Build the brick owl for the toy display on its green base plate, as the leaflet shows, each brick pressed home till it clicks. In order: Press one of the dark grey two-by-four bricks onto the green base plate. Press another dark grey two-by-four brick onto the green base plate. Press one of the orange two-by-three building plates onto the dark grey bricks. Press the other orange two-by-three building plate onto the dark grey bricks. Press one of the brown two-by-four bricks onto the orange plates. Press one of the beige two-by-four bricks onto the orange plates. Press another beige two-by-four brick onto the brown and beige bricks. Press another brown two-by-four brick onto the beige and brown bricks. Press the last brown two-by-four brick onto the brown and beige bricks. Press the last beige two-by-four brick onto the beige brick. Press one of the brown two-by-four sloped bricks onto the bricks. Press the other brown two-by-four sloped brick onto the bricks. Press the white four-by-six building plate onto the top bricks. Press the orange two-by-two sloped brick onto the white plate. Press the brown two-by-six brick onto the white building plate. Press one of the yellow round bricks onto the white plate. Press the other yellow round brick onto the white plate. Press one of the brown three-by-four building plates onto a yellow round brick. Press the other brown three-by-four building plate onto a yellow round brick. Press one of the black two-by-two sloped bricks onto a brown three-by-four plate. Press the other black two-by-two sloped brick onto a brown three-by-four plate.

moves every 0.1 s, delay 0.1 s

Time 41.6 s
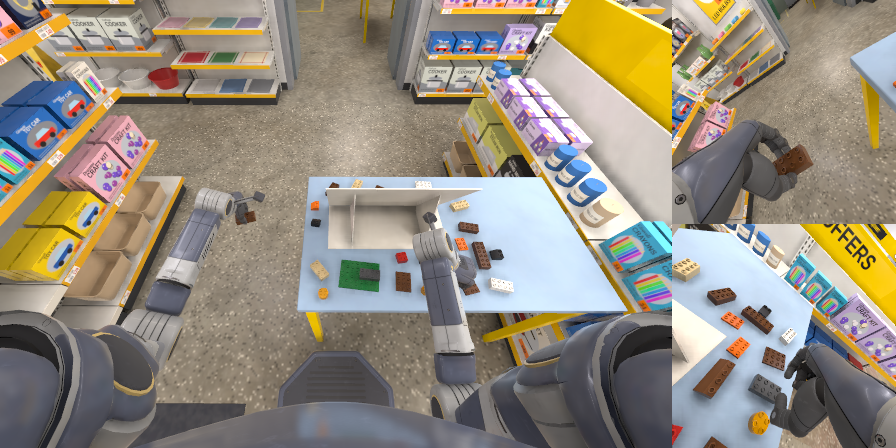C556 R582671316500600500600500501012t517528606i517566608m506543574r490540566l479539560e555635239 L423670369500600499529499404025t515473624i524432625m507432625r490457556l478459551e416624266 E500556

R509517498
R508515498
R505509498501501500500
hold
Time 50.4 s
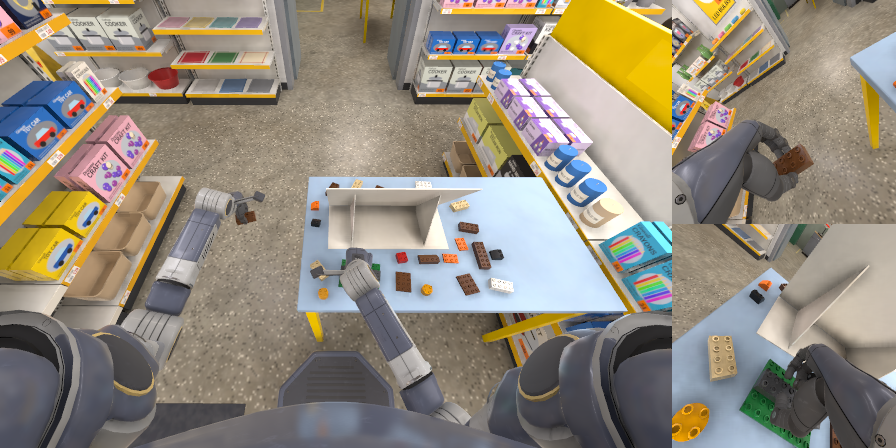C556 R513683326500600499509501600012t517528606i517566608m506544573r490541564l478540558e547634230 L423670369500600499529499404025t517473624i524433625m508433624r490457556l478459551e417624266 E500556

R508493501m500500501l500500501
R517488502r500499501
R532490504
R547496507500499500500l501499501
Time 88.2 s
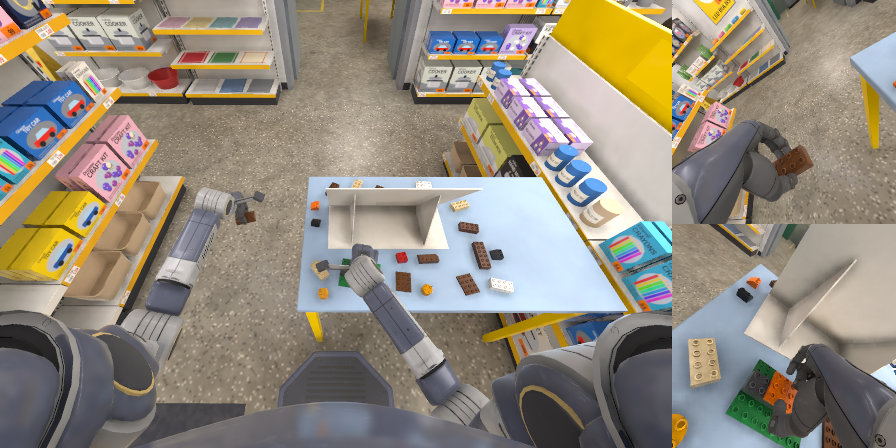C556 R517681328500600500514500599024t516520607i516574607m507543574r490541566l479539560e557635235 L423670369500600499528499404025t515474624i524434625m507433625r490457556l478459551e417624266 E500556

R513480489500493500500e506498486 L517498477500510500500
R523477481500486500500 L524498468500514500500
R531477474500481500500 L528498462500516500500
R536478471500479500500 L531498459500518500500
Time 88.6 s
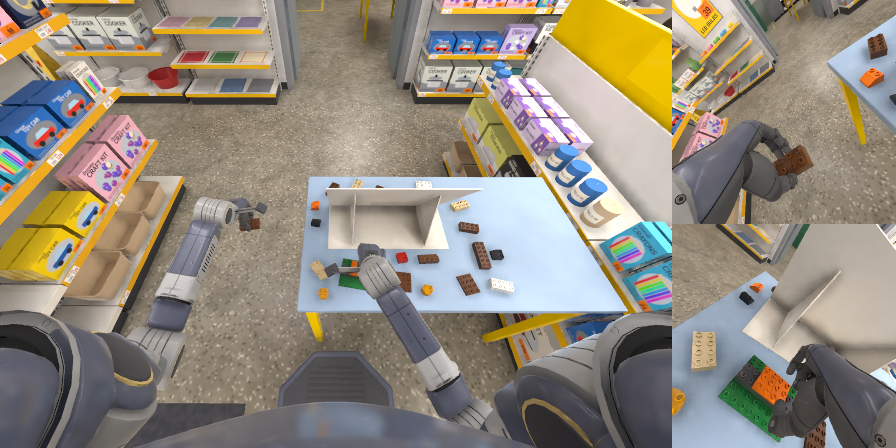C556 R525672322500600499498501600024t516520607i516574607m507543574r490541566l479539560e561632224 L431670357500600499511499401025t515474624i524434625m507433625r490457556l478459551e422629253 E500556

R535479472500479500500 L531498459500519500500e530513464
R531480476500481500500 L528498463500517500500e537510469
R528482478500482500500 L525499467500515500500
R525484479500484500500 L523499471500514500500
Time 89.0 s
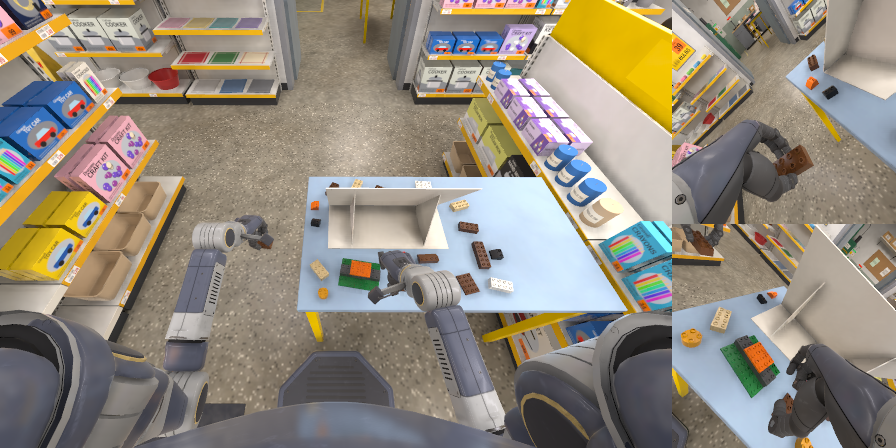C556 R539663311500600500469500595024t516520607i516574607m507543574r490541566l479539560e561628212 L444669341500600500485500401025t515474624i524434625m507433625r490457556l478459551e442635239 E500556

R522486481500486500500 L520498475500513500500e579497493
R521487482500487500500 L519498474499512500500
R521486481500486499500 L520500471499512501500
R525483477500483499500 L522500467499514501500
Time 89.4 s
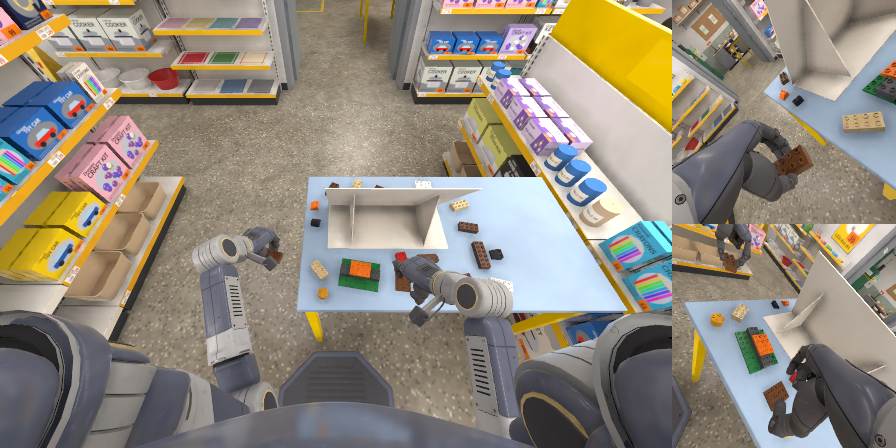C556 R548658304499600500451500587024t516520607i516574607m507543574r490541566l479539560e560626208 L452668331500600501468501405025t515474624i524434625m507433625r490457556l478459551e466633237 E500556

R527482476500482500500 L523500467499515500500
R523485480499485500500 L519499473500513500500
R516490487499490500500 L513499481500509500500
R507495494 L506500491e508496497
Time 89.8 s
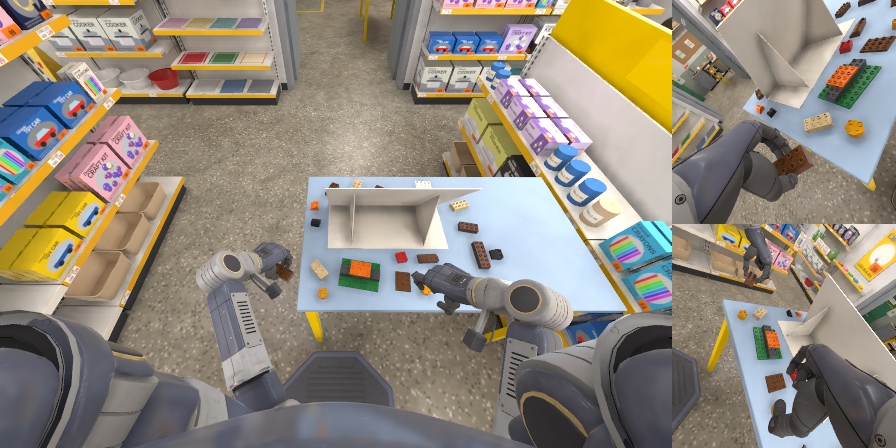C556 R560650294500600501430500572024t516520607i516574607m507543574r490541566l479539560e558628212 L462668318500600501448501415025t515474624i524434625m507433625r490457556l478459551e481627229 E500556

R501499498499499500500e503501502
hold
hold
hold
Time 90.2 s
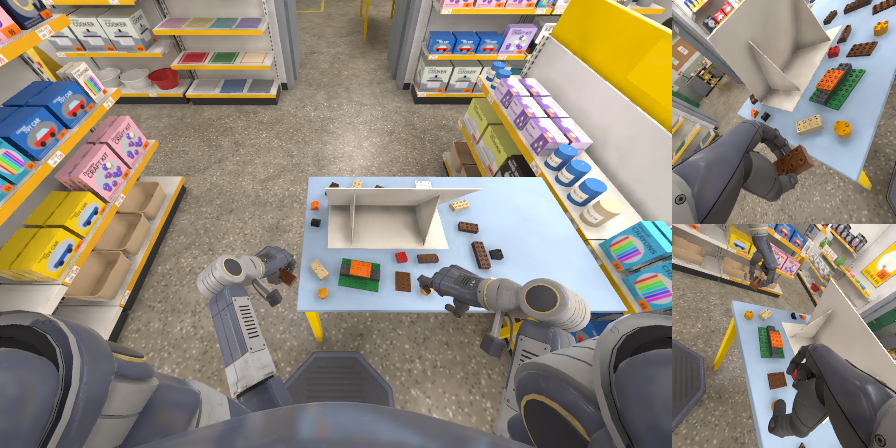C556 R561649293500600500429500570024t516520607i516574607m507543574r490541566l479539560e559628212 L463668316500600500447500415025t515474624i524434625m507433625r490457556l478459551e482626229 E500556

Lt506464485i497519493
R498499500 L499500500
hold
hold
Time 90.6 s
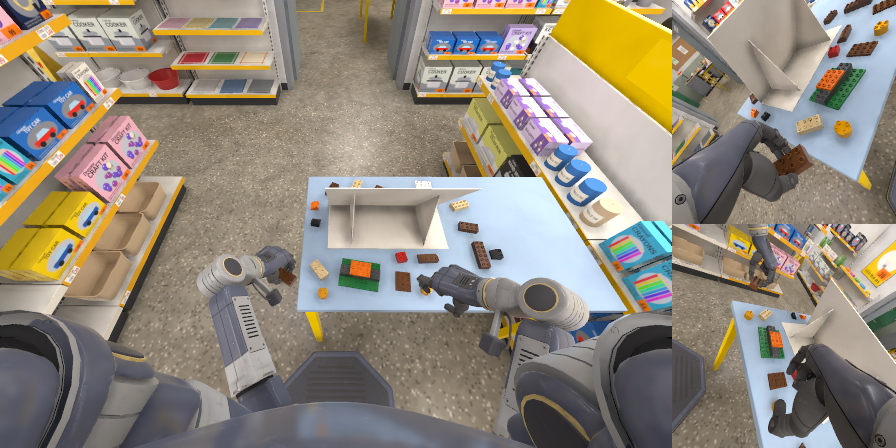C556 R561649293500600500429500570024t516520607i516574607m507543574r490541566l479539560e559628212 L463668316500600500447500415025t516474625i523433625m507434625r490457556l478459551e481626229 E500556

hold
R499500499 B500499501
B501493504
B501485509
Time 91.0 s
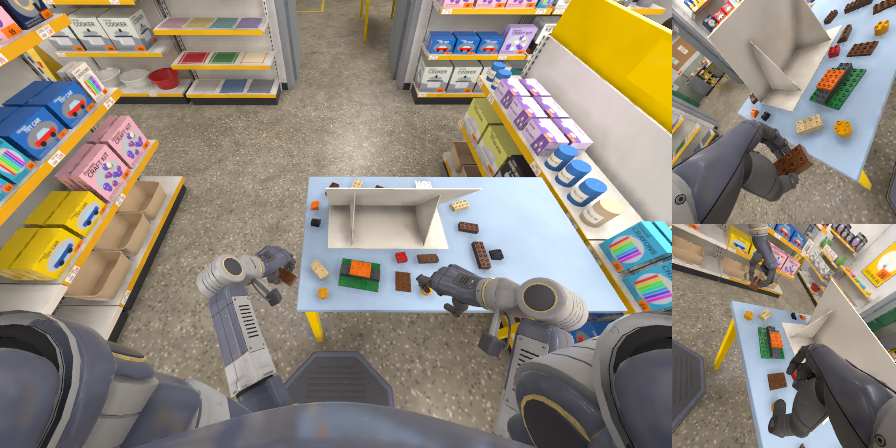C556 R561649293500600500429500570024t516520607i516574607m507543574r490541566l479539560e560628212 L464668317500600500447500415025t516474625i523433625m507434625r490457556l478459551e482626229 E500556

B502476514
B503467519
B505459524
B505453528
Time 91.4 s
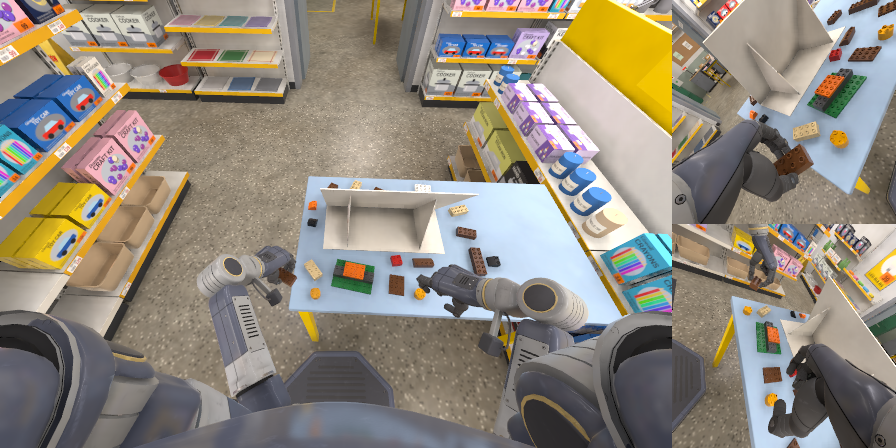C556 R561649293500600500429500570024t516520607i516574607m507543574r490541566l479539560e560628212 L464668317500600500447500415025t516474625i523433625m507434625r490457556l478459551e482626230 E500556

B506448531
B507443533
Lt503464485m499515493 B507440535
B507438537
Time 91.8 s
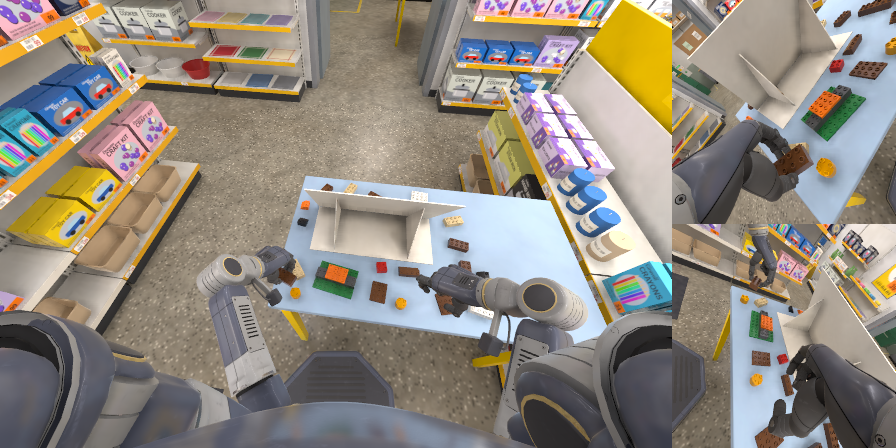C556 R561649293500600500429500570024t516520607i516574607m507543574r490541566l479539560e559628212 L463668317500600500447500415025t516474625i523433625m507434625r490457556l478459551e482626229 E500556

B508437538
B508438537
L499500500 B507440536
B507442535
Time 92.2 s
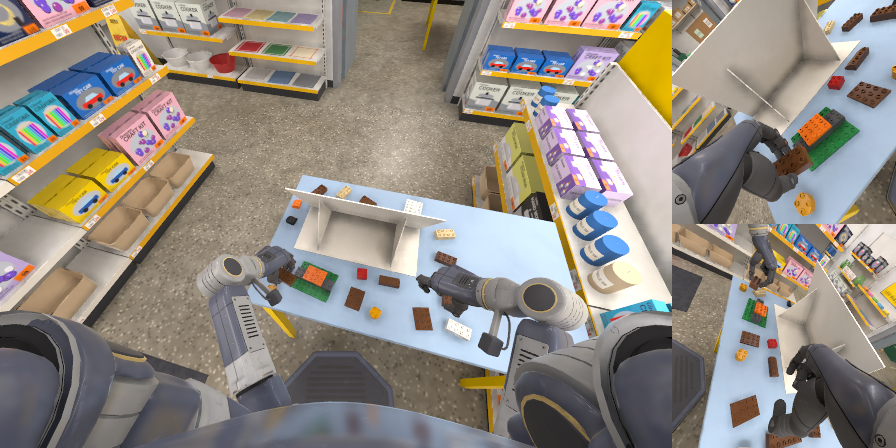C556 R560649293500600500429500570024t516520607i516574607m507543574r490541566l479539560e558628212 L463668316500600500447500415025t516474625i523434625m507434625r490457556l478459551e481626229 E500556

B506446532
B505452528
B505458525
B504465521
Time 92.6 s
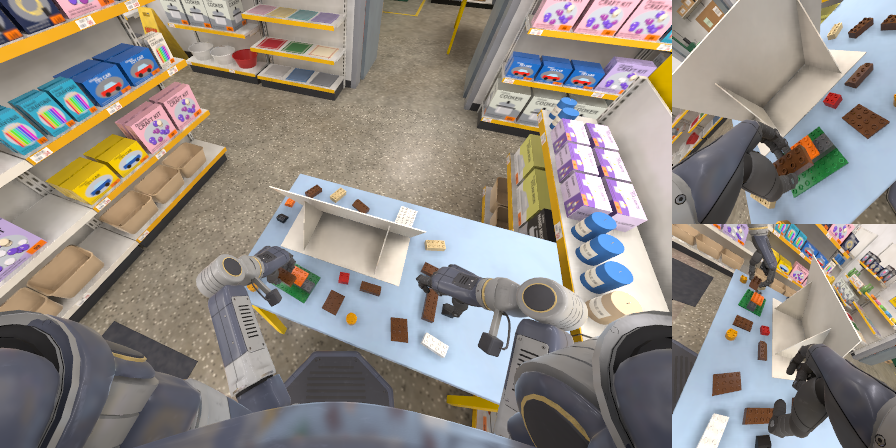C556 R560649293500600500429500570024t516520607i516574607m507543574r490541566l479539560e558628212 L462668317500600500447500415025t516474625i523434625m507434625r490457556l478459551e480626230 E500556

B503473516
B502482511
B501491506
hold
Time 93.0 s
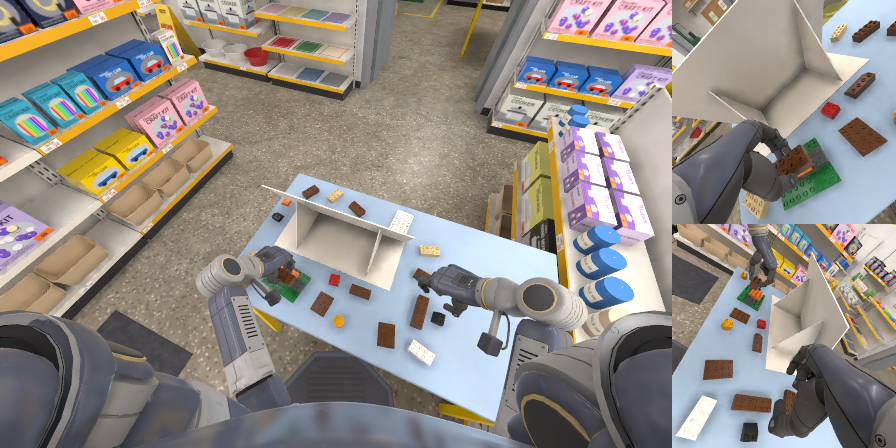C556 R560649293500600499429500570024t516520607i516574607m507543574r490541566l479539560e558628212 L462668316500600500447500415025t516474625i523434625m507434625r490457556l478459551e480626229 E500556

hold
hold
hold
hold
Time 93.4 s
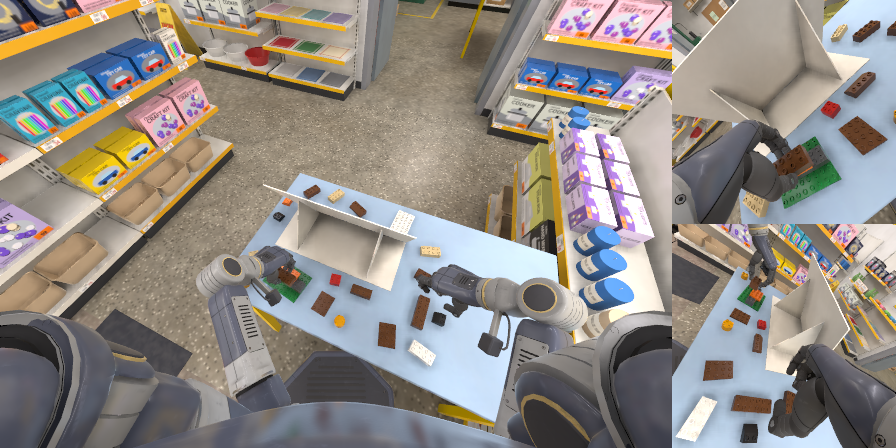C556 R561649293500600500429500570024t516520607i516574607m507543574r490541566l479539560e559628212 L463668316500600500447500415025t516474625i523434625m507434625r490457556l478459551e482626229 E500556

Rt500499501i500501502m500500501
Rt501495508i500508511m499501512 L499500499
Rt503485516i501519517m498510533
Rt499475515i505526513m499539546
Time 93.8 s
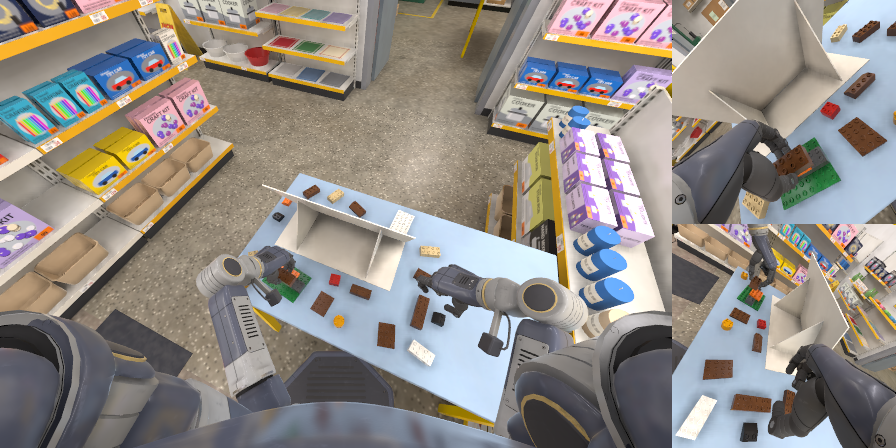C556 R561649293500600500429500570035t517514615i516584619m506544588r490541566l479539560e559628212 L463668316500600500447500415025t516474625i523434625m507434625r490457556l478459551e481626229 E500556

Rt499474508i507521505m501560537
Rt498484502m502545518
Rt499494499i503504500m501525502 Li498518494
Rt499498499m500511499
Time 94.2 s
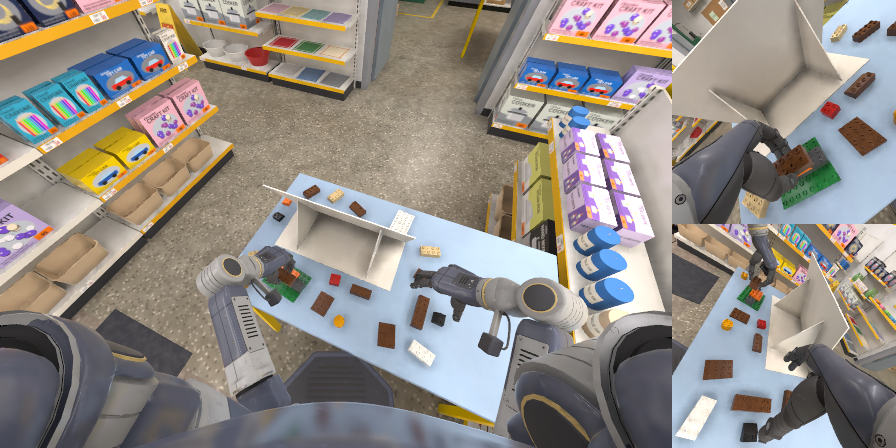C556 R561649293500600500429500570096t516489623i523606624m506599625r490541566l479539560e559628212 L463668316500600500447500415025t516474624i523434625m507434625r490457556l478459551e481626229 E500556

Rm500507500
hold
hold
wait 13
L492502500
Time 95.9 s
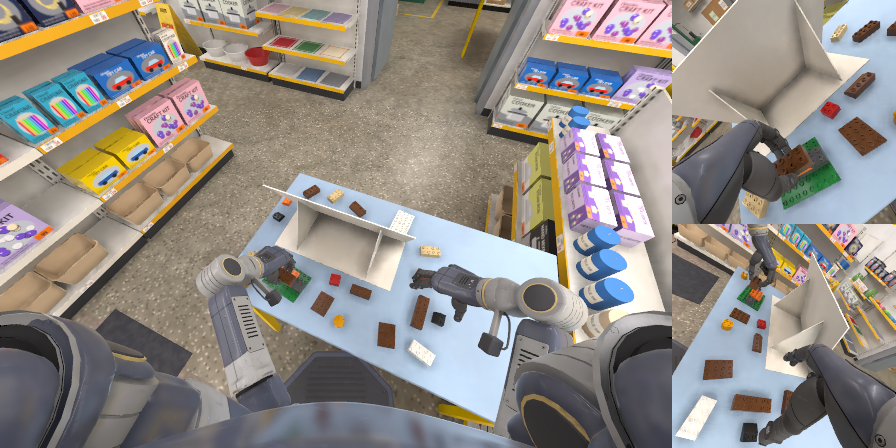C556 R561649293500600500429500570096t515488623i523606624m506606625r490541566l479539560e559628212 L463668316500600500447500415025t516474624i524433625m507434625r490457556l478459551e481626229 E500556

L486505501
L490504501
hold
hold
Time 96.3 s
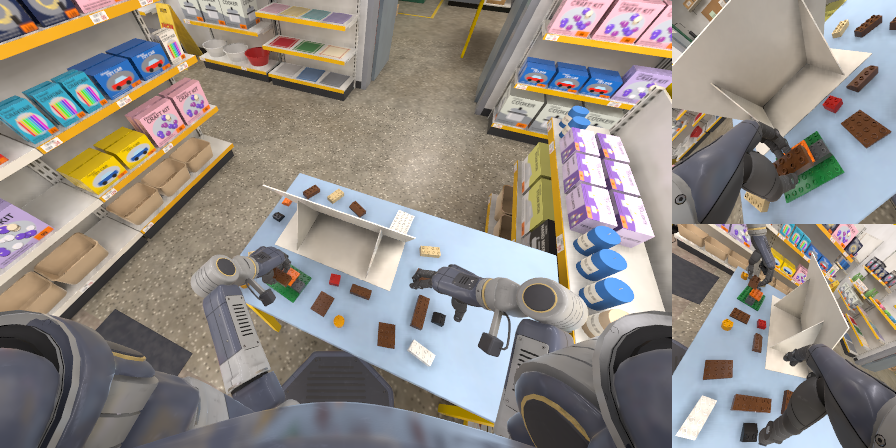C556 R561649293500600500429500570096t515488623i523606624m506606625r490541566l479539560e559628212 L459670317500600500447500415025t516474624i524433625m507434625r490457556l478459551e479628231 E500556

hold
L500499499500501500500
hold
Lt503464486
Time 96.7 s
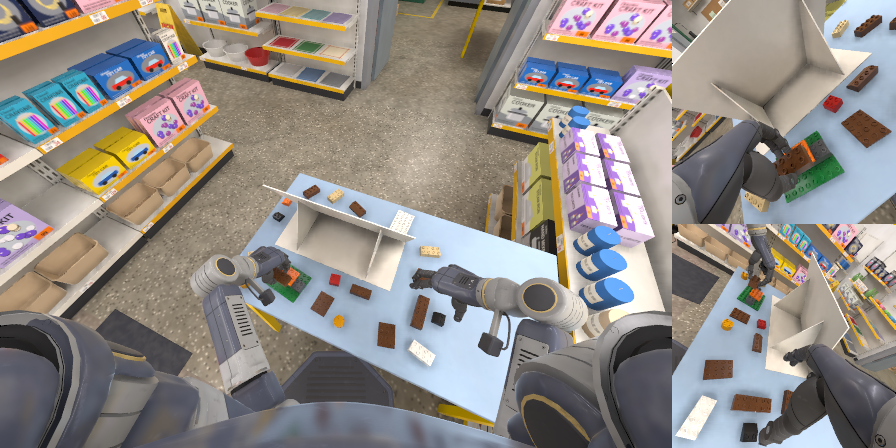C556 R561649293500600500429500570096t515488623i523606624m506606625r490541566l479539560e559628212 L459670317500600500446500416025t516474624i524433625m507434625r490457556l478459551e479628231 E500556

hold
hold
L500507501500501500500
L499515503500503500500
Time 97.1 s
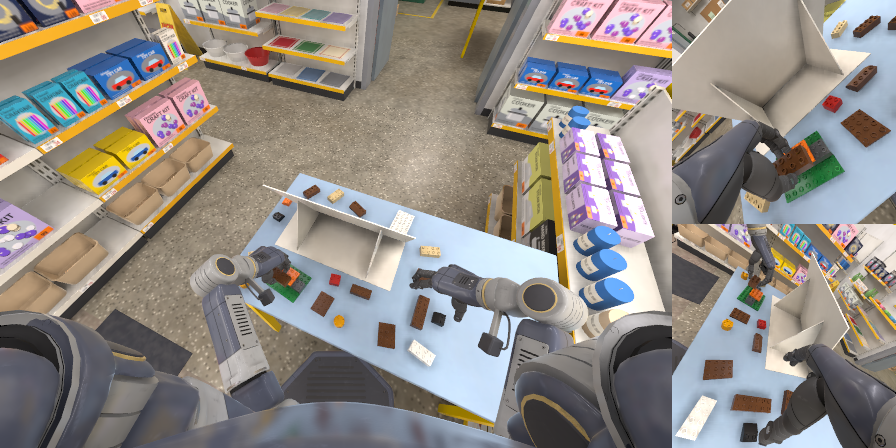C556 R561649293500600500429500570096t515488623i523606624m506606625r490541566l479539560e559628212 L459670317500600500446500416025t515474625i524434625m507433625r490457556l478459551e478628231 E500556

L499516502
L499513501
L500508499
L500504499
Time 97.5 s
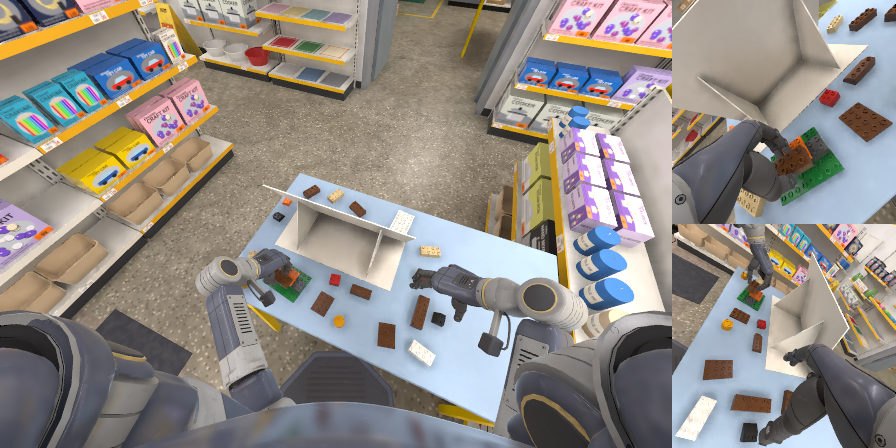C556 R561649293500600500429500570096t515488623i523606624m506606625r490541566l479539560e559628212 L459677318500600500444500417025t515474625i524434625m507433625r490457556l478459551e477629231 E500556

L499502499
hold
L500500499
L501500498
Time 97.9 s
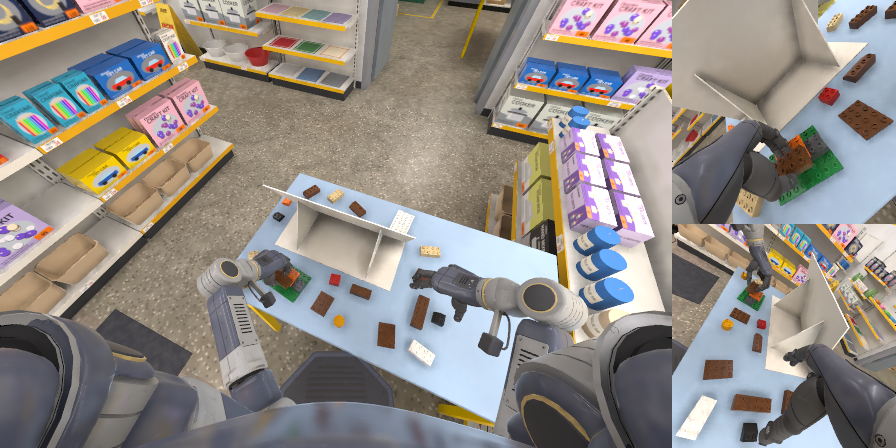C556 R561649293500600500429500570096t515488623i523606624m506606625r490541566l479539560e559628212 L459677318500600500444500417025t515474625i524434625m507433625r490457556l478459551e477629231 E500556

L501500500e503499502
L500501501
L500502500
L499504499499500500500
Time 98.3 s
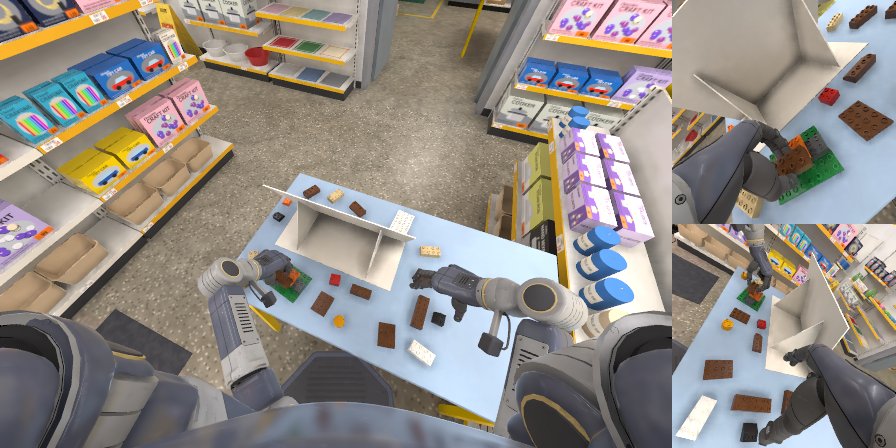C556 R561649293500600500429500570096t515488623i523606624m506606625r490541566l479539560e559628212 L459677318500600500444500417025t515474625i524434625m507433625r490457556l478459551e477629232 E500556

L500507499
L500509499498500501500
L500510498
L500511498
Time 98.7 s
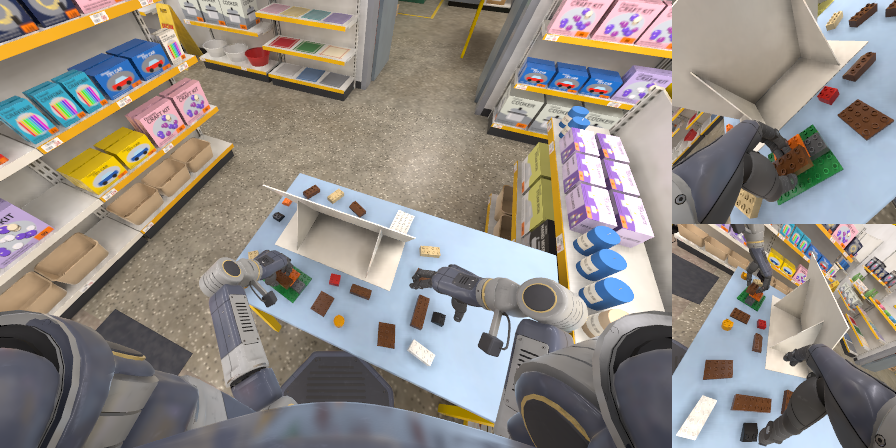C556 R561649293500600500429500570096t515488623i523606624m506606625r490541566l479539560e559628212 L459679319499600499444499417025t514474625i524434625m507434624r490457556l478459551e476629232 E500556

L500511498t505463484i498516495
L500511498
L500511498498501500500
hold
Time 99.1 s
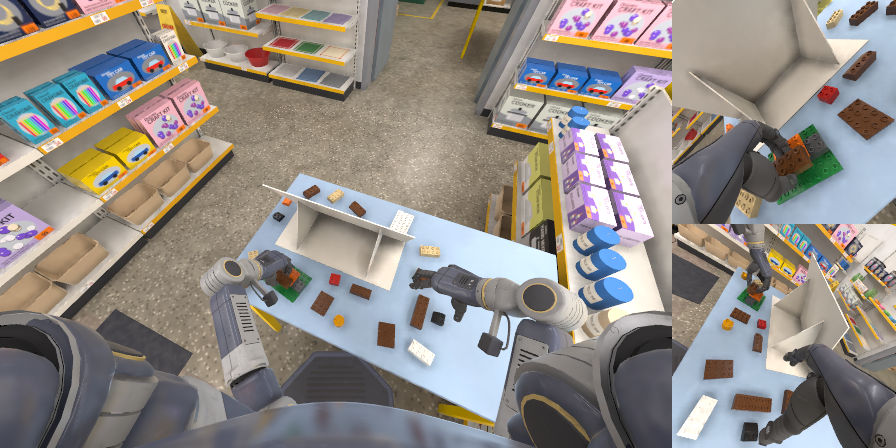C556 R560649294500600500429500570096t515488623i523606624m506606625r490541566l479539560e559628212 L459679319499600499444499417025t514474624i524434625m507434624r490457556l478459551e476629232 E500556

hold
hold
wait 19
R504498510500501500500t500506502i500498501m500498500 L500508498499500500500t504468488i498514496m499513495
R511496522500503500500t500511502i500489501m500489500 L499504498500500500500t501486497i499506499m499506499
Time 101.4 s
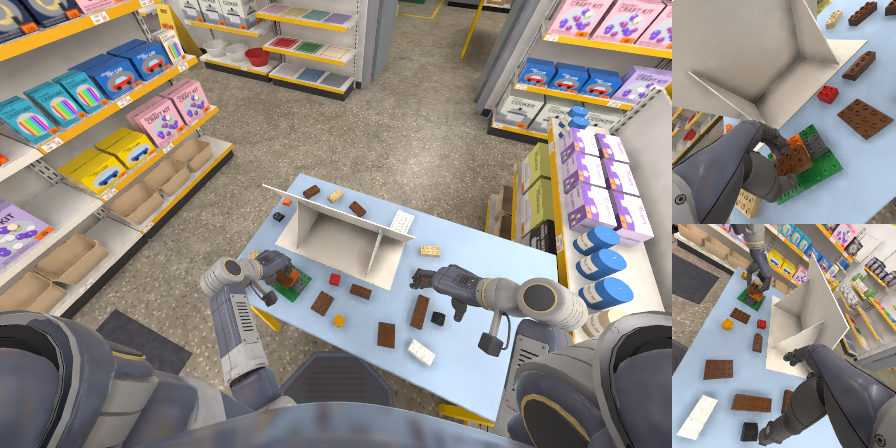C556 R561649295500600500429500571096t515489623i523605624m506606625r490541566l479539560e558629215 L459679319499600499444499417025t514474624i524433625m507433624r490457556l478459551e476629232 E500556

R516495534500505500500i500489501m500488500 L499501499t500501500i501500500m500501500
R519494542500506500500i500495500m500495500 L499499499500500499500t500502500i500499500m500499500
R518493546500506500500t500499500 L499498499t500503500i500497500m500498500
R515494549500507499500t500505500i500498500m500498500l500500499 L499497499t500503500i500496500m500496500
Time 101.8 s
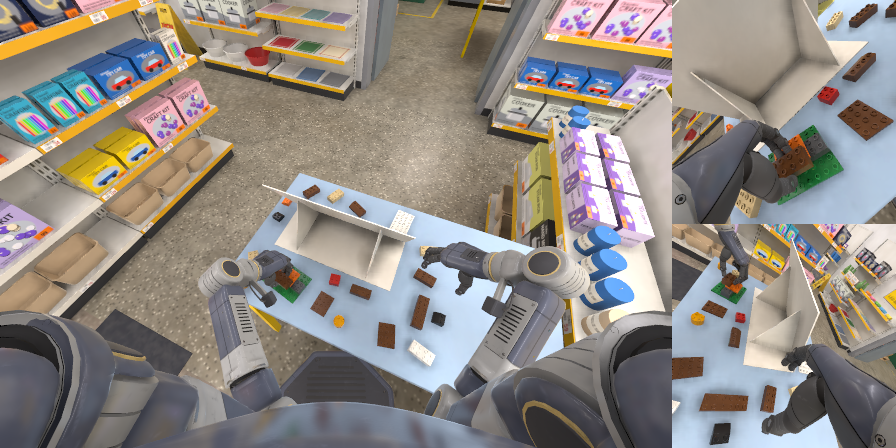C556 R569647312499600500435500576083t515498625i523596625m506597625r490541566l479539560e548635245 L459678318500600499444499417031t514477624i524431625m507431624r490457556l478459551e477629231 E500556

R508495551500509499500t500502500l500500499 L499490499t501508500i500493500m500492500r500501504l500500502
R497497549501511499500t500505501 L500483498t501506500i500495500m500494500l500501503
R479499541501511499500t500498500i501500500m501500500l500500501 L500481498t501503500m500497501r500502507l501502506e500500502
R462502530501511499500t500499500m501500500l500500501 L500483499r500500504l500501503
